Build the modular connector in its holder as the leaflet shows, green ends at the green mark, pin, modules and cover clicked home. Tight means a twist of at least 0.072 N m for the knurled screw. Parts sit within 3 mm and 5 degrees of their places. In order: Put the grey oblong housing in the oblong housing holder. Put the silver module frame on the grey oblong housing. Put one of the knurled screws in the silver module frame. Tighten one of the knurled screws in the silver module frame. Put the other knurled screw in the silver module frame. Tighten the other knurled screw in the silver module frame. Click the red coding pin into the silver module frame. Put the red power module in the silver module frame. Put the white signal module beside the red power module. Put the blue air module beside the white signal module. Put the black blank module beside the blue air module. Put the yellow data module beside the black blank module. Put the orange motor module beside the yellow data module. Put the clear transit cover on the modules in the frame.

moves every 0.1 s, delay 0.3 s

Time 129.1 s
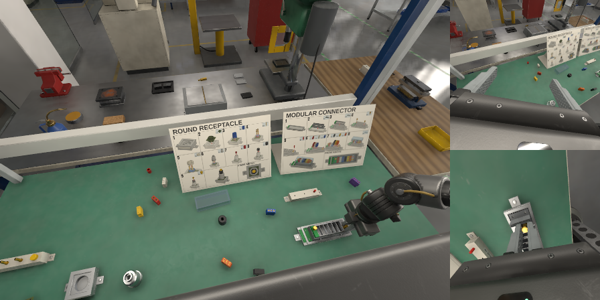C552 R614692313500600500499500400012e647578285 L363589277526550583592513464110e368530163 E489552

R500499500500557500500
R500499500500557500500e500499501
R500499500500557500500
R500499500500557500500
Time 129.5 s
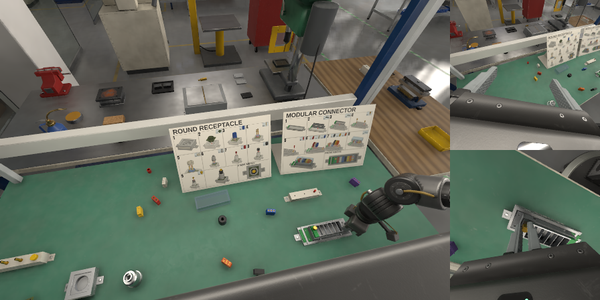C552 R614692313500600500425500434012e647579283 L363589277526550583592513464110e368530163 E489552

R500499500500556500500
R500499500500557500500
R500499500500556500500
R500500500500544500510
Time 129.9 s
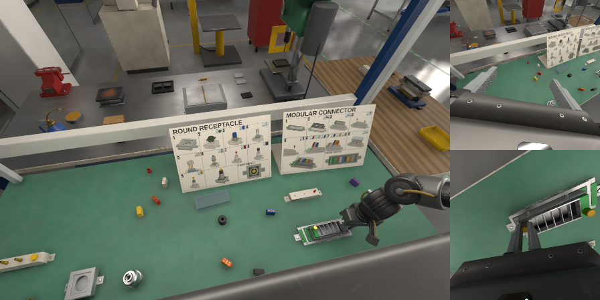C552 R613692313500600500401500511012e647579283 L363589277526550583592513464110e368530163 E489552

R500499500501523500509
hold
R500500500500500500500
R500500500500488500500
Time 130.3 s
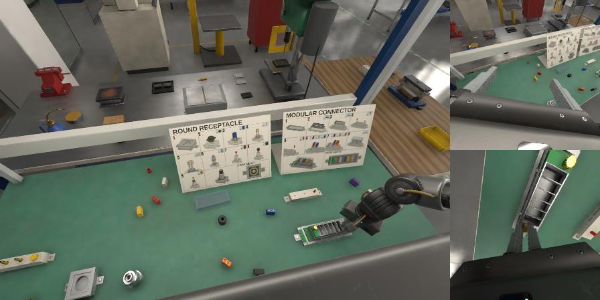C552 R614692313500600500431500573016e647580282 L363589277526550583592513464110e368530163 E489552

R500500500500467500500
R500500500500452500500
R500500500500448500500
R500500500500447500500
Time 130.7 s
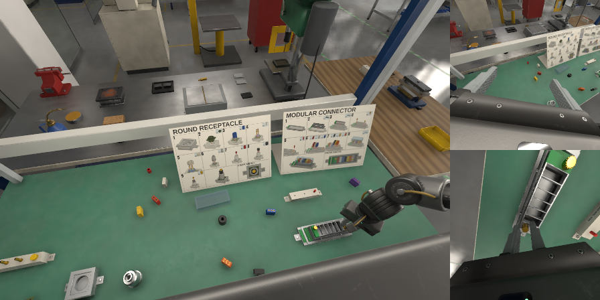C552 R614692313500600500424500565021e647580282 L363589277526550583592513464110e368530163 E489552

R500500500500447500500
R500500500500446499500
R500500500500447499500e499497505
R500500500500447500500
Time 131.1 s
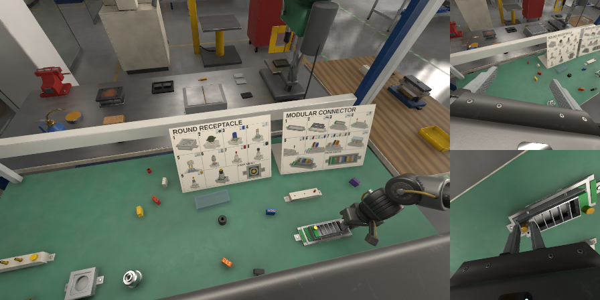C552 R614692313500600500400500494021e647579282 L363589277526550583592513464110e368530163 E489552

R500499500500447500500
R500500499500447500500
R500500500500447500500
R500500500500447500500
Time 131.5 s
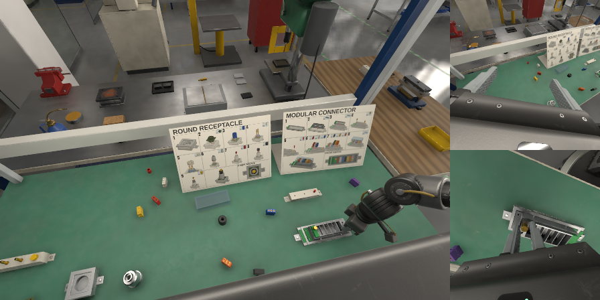C552 R614692313500600500433500426021e647578284 L363589277526550583592513464110e368530163 E489552

R500500500500446500500
R500500500500447500500
R500500500500447500500
R500500500500447500500
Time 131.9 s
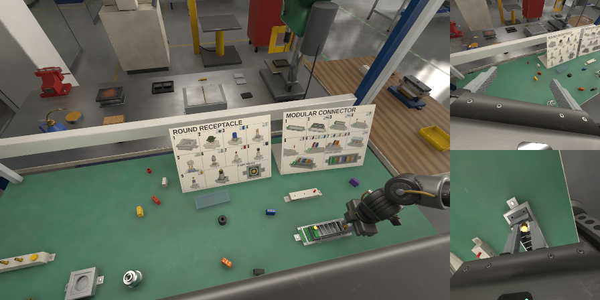C552 R613692313500600500505500400021e647578284 L363589277526550583592513464110e368530163 E489552

R500500500500447500500
R500500500500446500500
R500500500500447500500
R500499501501447500500
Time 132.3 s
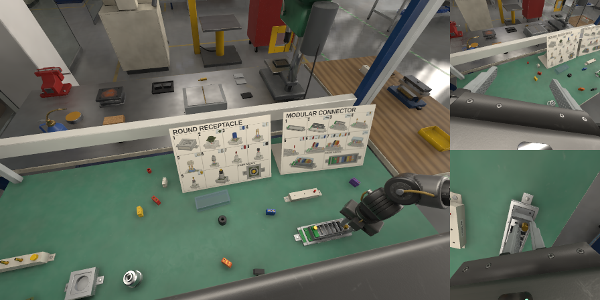C552 R613692313500600500574500433021e647578285 L363589277526550583592513464110e368530163 E489552

R500499500501447500500e500496504
R500500499500458500500
R500500500500479500500
hold
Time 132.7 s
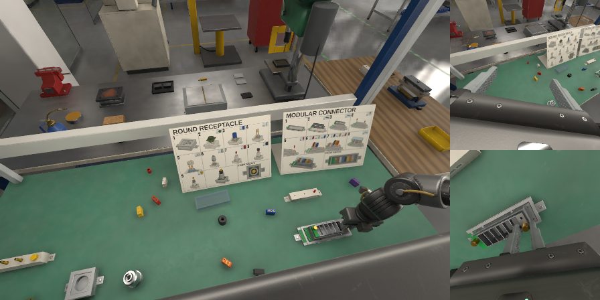C552 R613692313500600500600500504021e647577286 L363589277526550583592513464110e368530163 E489552

hold
R500500500500501500479
hold
hold
hold
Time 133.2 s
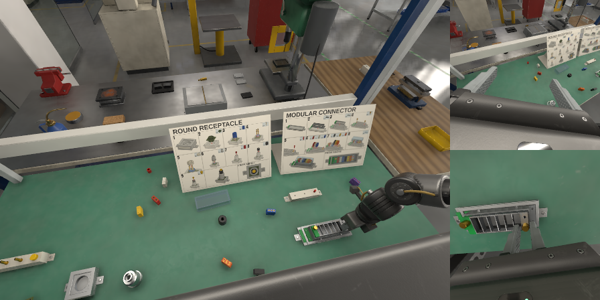C552 R614692313500600500595500532021e647576287 L363589277526550583592513464110e368530163 E489552

R500500500500503500500
R500500500500521500500
R500500500500540500500
R500500500500550500500
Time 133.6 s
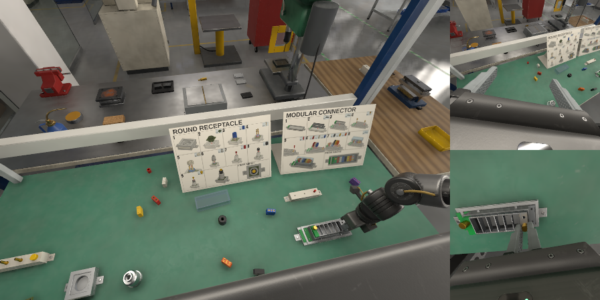C552 R614692313500600500595500532011e647576287 L363589277526550583592513464110e368530163 E489552

R500500500500551500500
R500500500500552500500
R500500500500552500500
R500500500500552500500
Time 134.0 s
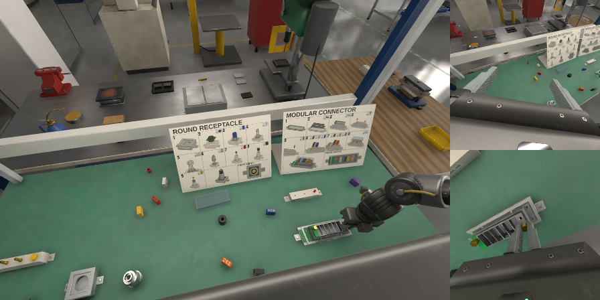C552 R614692313500600500599500484011e647576286 L363589277526550583592513464110e368530163 E489552

R500500500500552500500
R500500500500552500500
R500500500500552500500
R500500500500551500500
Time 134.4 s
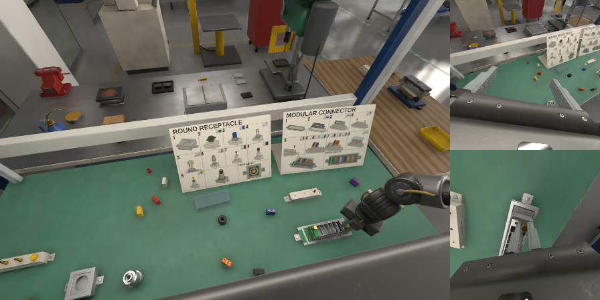C552 R614692313500600500552500415011e647577285 L363589277526550583592513464110e368530163 E489552

R500500500500552500500e500499500
R500500500500552500500
R500500500500552500500
R500500500500552500500
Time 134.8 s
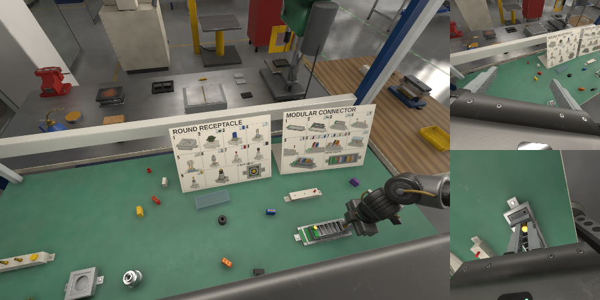C552 R614692313500600500479500402011e647578284 L363589277526550583592513464110e368530163 E489552

R500500500500552500500
R500500500500553500500
R500500500501553500500
R500500500501552500500
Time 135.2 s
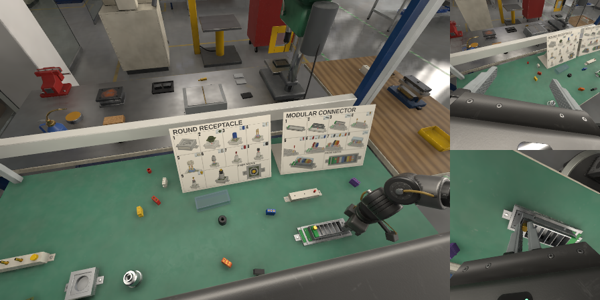C552 R614692313500600500424500436012e647579284 L363589277526550583592513464110e368530163 E489552

R500500499500552500500
R500500500500553500500
R500500500500550500500e500500501
R500500500500532500500
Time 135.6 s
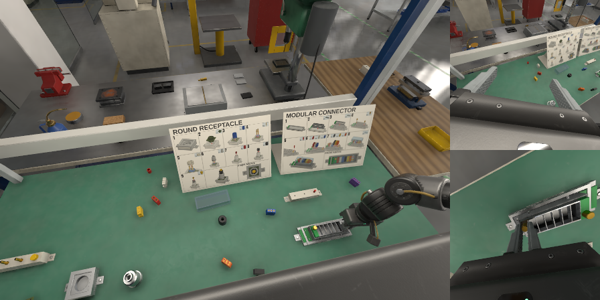C552 R614692313500600500400500506012e647579282 L363589277526550583592513464110e368530163 E489552

hold
hold
hold
R500500500500500500514
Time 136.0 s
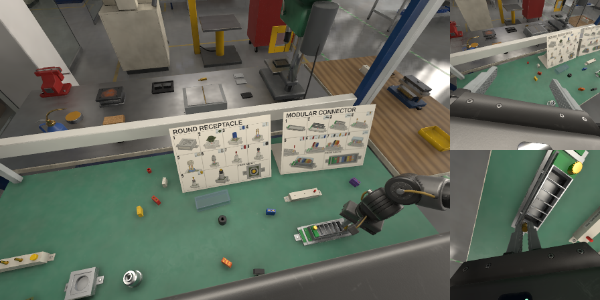C552 R614692313500600500424500565012e647579282 L363589277526550583592513464110e368530163 E489552

hold
hold
hold
hold
hold
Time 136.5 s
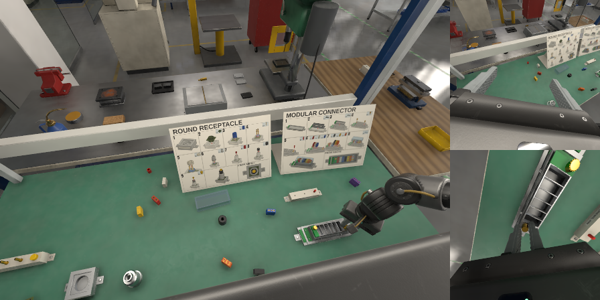C552 R614692313500600500425500566025e647580282 L363589277526550583592513464110e368530163 E489552

R500498500
R500494500
R500489500
R500483500
R499483503500490500500
R497487509500471500500
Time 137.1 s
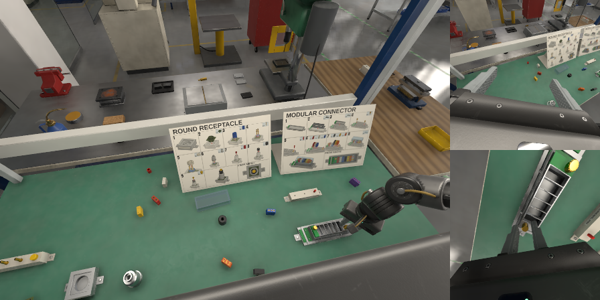C552 R613691313500600500425500566025e647579282 L363589277526550583592513464110e368530163 E489552

R495493513500457500500
R493497516500453500500
R493499517499452500509
R493499517499452500500
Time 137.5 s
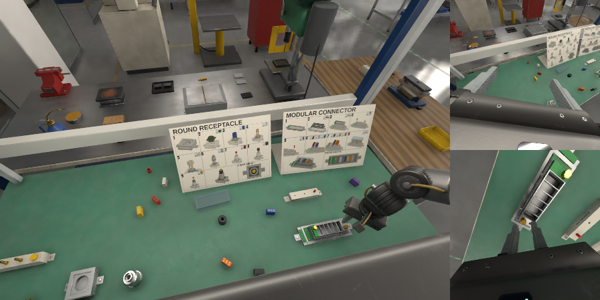C552 R613684315500600500414500550025e648575283 L363589277526549583592513464110e368530163 E489552

R493499517500452500500
R493499516500453500500
R493500516500453500500
R493500517500452500500
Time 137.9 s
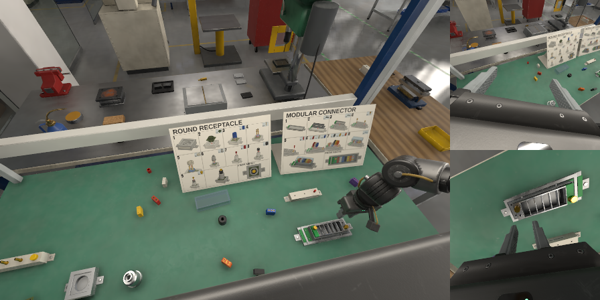C552 R610683322500600500401500483034e646578287 L363589277526550583592513464110e368530163 E489552

R493500517500452500500
R493500517500452500500e492502514
R494500517500452500500e491502515
R493500517500452500500e491502514
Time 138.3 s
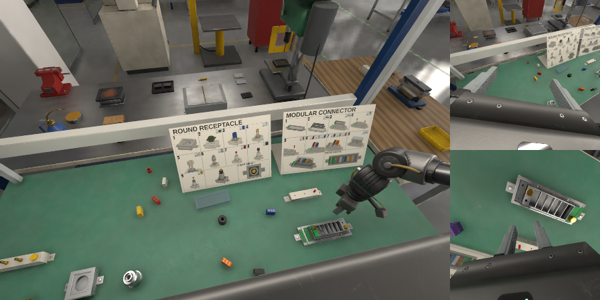C552 R607683329500600500436500424034e643581291 L363589277526550583592513464110e368530163 E489552

R493500517500452500500
R493500518500452500500
R493500517500452500500
R493501517500452500500
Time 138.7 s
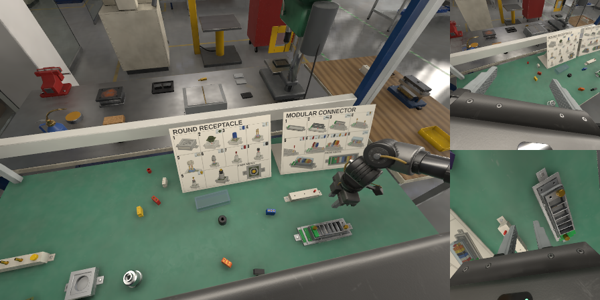C552 R604684337500600499509499400034e638583299 L363589277526550583592513464110e368530163 E489552

R493502516500452500500
R493502517501452501500
R494503517501452501500
R494505516500452500500
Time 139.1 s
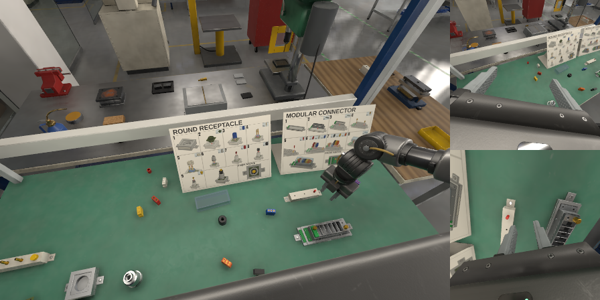C552 R601684343500600499565499424034e635584303 L363589277526550583592513464110e368530163 E489552

R494509513500457500500
R496514510500467500500
R498513506501479500500
R499507502501490500500
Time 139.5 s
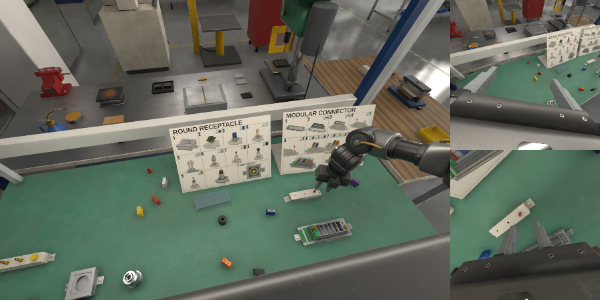C552 R598685350500600499599500485034e630585309 L363589277526550583592513464110e368530163 E489552

hold
hold
hold
hold
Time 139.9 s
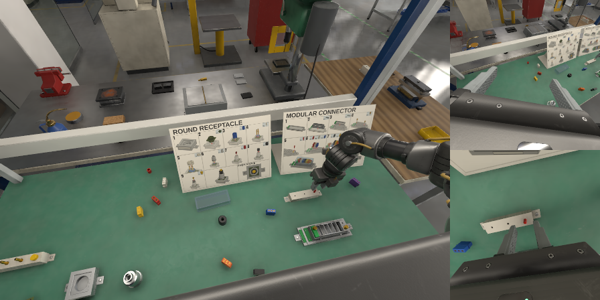C552 R597690353500600500598500519034e627587312 L363589277526550583592513464110e368530163 E489552

R500506500500500500486
R500513500
R500516500
R499514500
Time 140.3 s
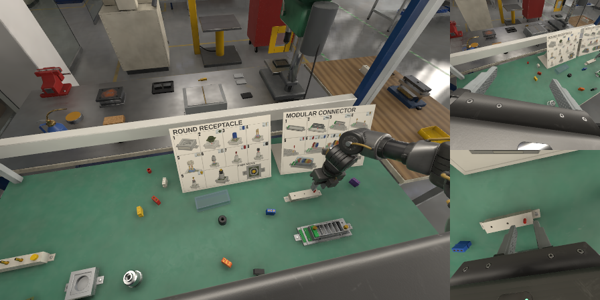C552 R597690353500600500598500519034e627587312 L363589277526550583592513464110e368530163 E489552

R500511500
R500509501
R500506500
hold
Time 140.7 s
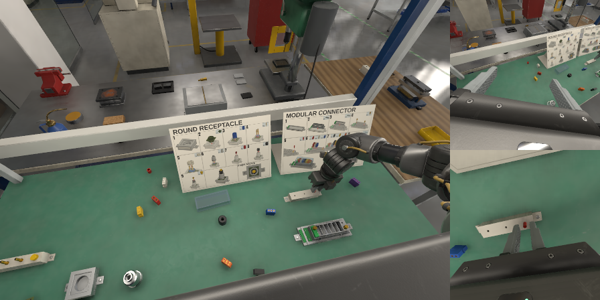C552 R597696353500600500598500519020e624590312 L363589277526550583592513464110e368530163 E489552

R500500500
R500499500500500500480
hold
R500500500
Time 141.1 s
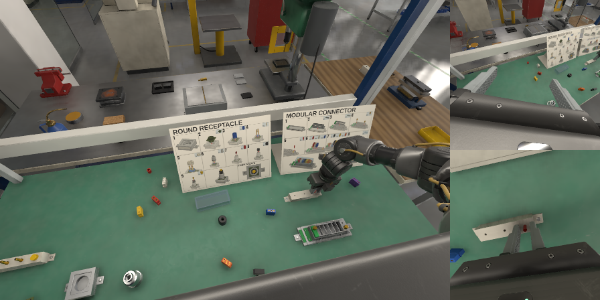C552 R597698353500600500598500519020e623591312 L363589277526550583592513464110e368530163 E489552

hold
R500500500
R500496500
R500492500
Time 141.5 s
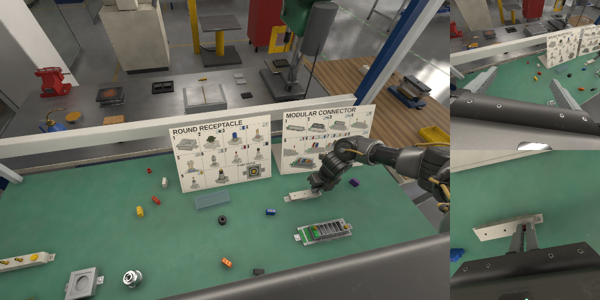C552 R597698353500600500598500519006e623591312 L363589277526550583592513464110e368530163 E489552

R500487500
R500483500
R500480500
R500481500
R500488500
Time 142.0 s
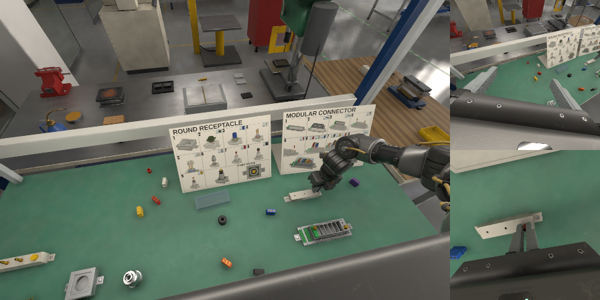C552 R597695353500600500598500519006e625590312 L363589277526550583592513464110e368530163 E489552

hold
hold
hold
R502490495e507491498
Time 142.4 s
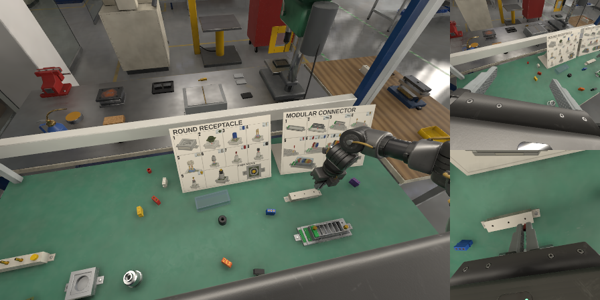C552 R597688353500600500598500519006e627586312 L363589277526550583592513464110e368530163 E489552

R505481487
R511483475
R515490466
R518495460
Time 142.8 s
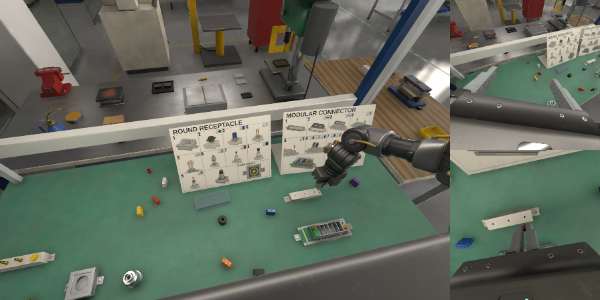C552 R598684351500600500598500519006e631582310 L363589277526550583592513464110e368530163 E489552

R519498457499501500500
R517501460
R516502463
R514504467
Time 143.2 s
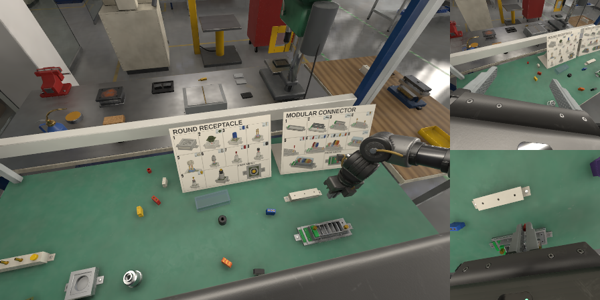C552 R605681335500600500598500518006e640577299 L363589277526550583592513464110e368530163 E489552

R512507472
R508512481
R505515489
R502511496
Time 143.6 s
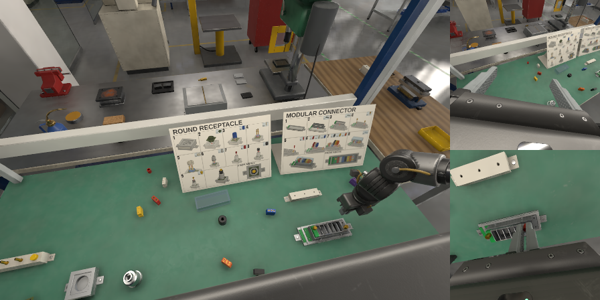C552 R611682322500600499598500518006e645573292 L363589277526550583592513464110e368530163 E489552

hold
hold
hold
R500501500501500500500
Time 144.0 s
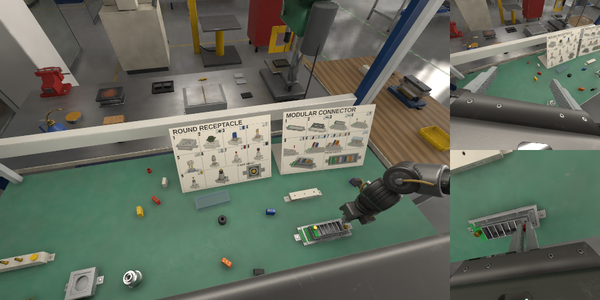C552 R612687318500600499598500518006e646574289 L363589277526550583592513464110e368530163 E489552

R500503500
R501504500
R500505500
R500506500
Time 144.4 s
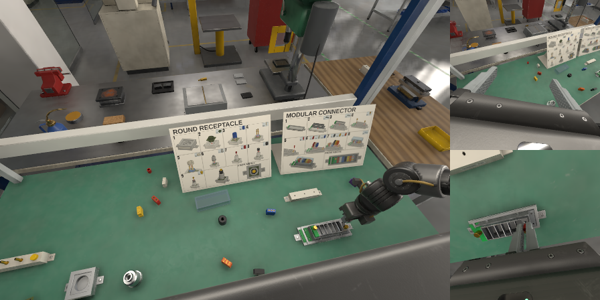C552 R613687318500600500598500518006e646574289 L363589277526550583592513464110e368530163 E489552

R500505500
R500505500
R500505500
hold
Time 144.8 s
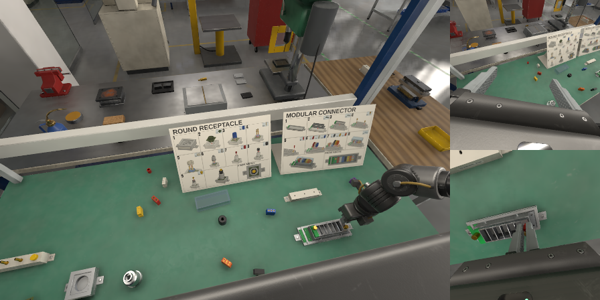C552 R613689318500600500598500518006e646575289 L363589277526550583592513464110e368530163 E489552

hold
hold
R500507500
R500511500
R500514500
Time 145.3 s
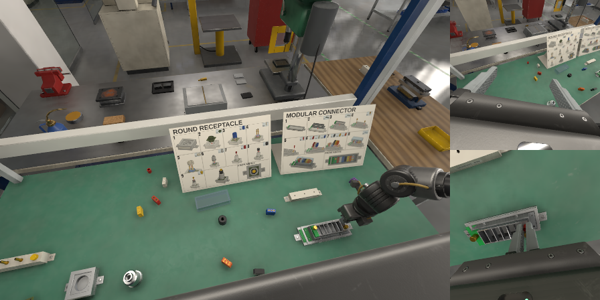C552 R613690318500600500598500518006e646576290 L363589277526550583592513464110e368530163 E489552

R500514500
R500515500
R500513500
R500506500
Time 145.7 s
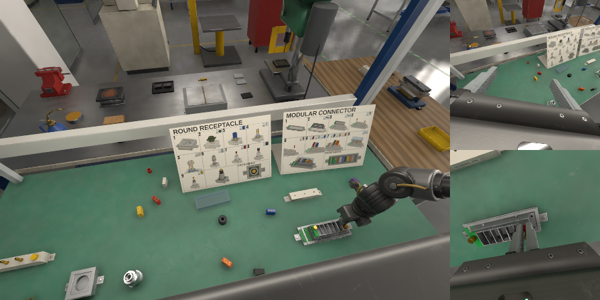C552 R613692319501600501598499518007e646578291 L363589277526549583592513464110e369530164 E489552

R500500500
R500499500
R500498500
hold
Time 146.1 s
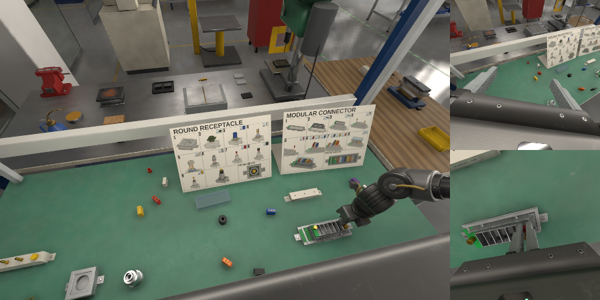C552 R613693318501600500598499518006e645578290 L363589277526549583592513464110e368530164 E489552

hold
hold
hold
R500487500500500501514
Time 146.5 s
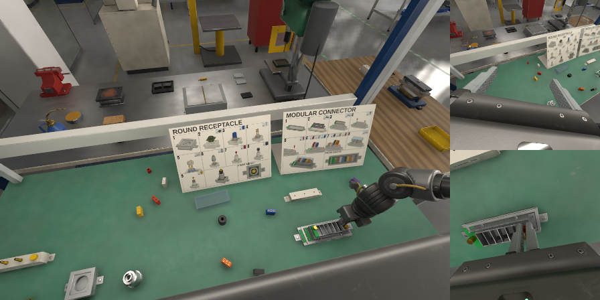C552 R613692318500600500598500518006e645577290 L363589277526550583592513464110e368530163 E489552

R500478500
R500489500
R499507500
R500504500
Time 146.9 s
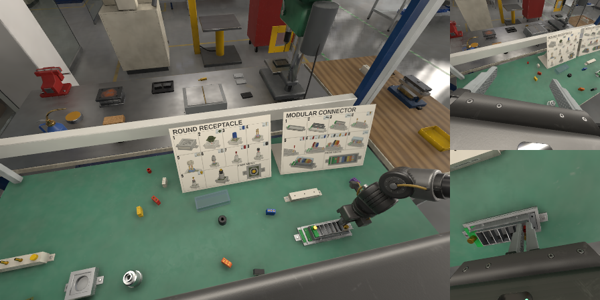C552 R612691318500600500598500518006e645576289 L363589277526550583592513464110e368530163 E489552

R501492501
R501490501
hold
hold
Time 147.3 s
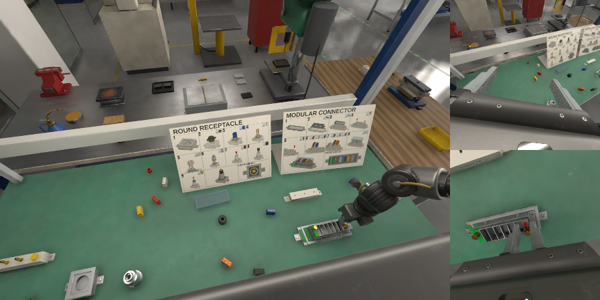C552 R613689318499600500598501518020e646575289 L363589277526549583592513464110e368530163 E489552

R500500499500500500480
R500500500
hold
hold
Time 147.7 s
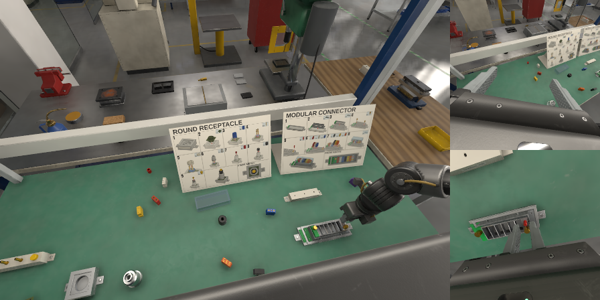C552 R613686318499600500598501518020e647574289 L363589277526549583592513464110e368530163 E489552

hold
R500503500
R500506500
R500507500
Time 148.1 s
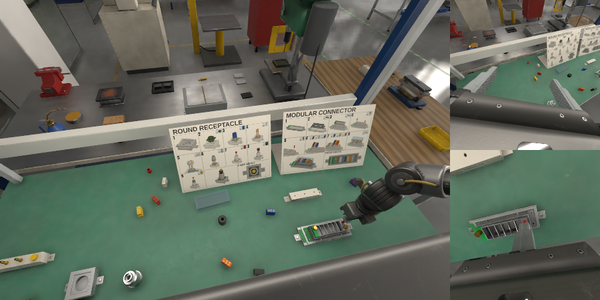C552 R613686318499600500598501518000e647573288 L363589277526550583592513464110e368530163 E489552

R500507500
hold
hold
hold
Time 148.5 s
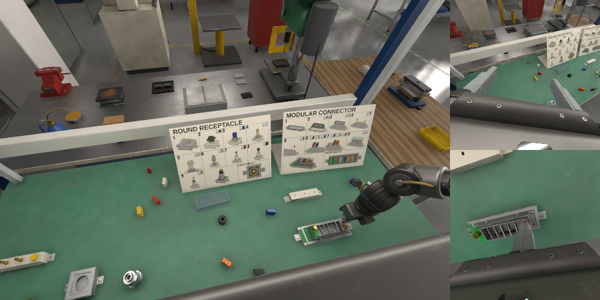C552 R613689318499600500598501518000e646575289 L363589277526550583592513464110e368530163 E489552

R500504500
R500508500
R500510500
R500513500
